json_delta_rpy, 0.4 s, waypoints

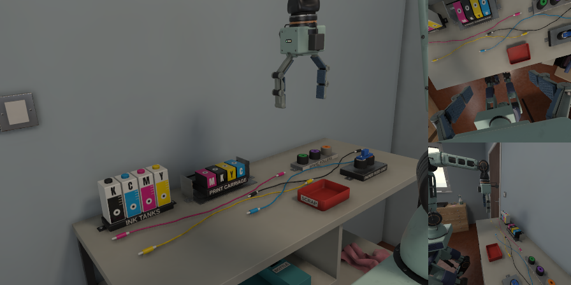R 421 -101 320, 0 0 -100, 0 -100 0, 138. Base. Camera -150 562 496, 79 -54 -30, -58 -81 -6

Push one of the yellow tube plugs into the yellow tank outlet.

{"arm": {"position": {"x": -0.4, "y": 0.2, "z": 0.3}}, "base": {"forward": -1.7, "left": 56.5, "turn_left": 0.1}}
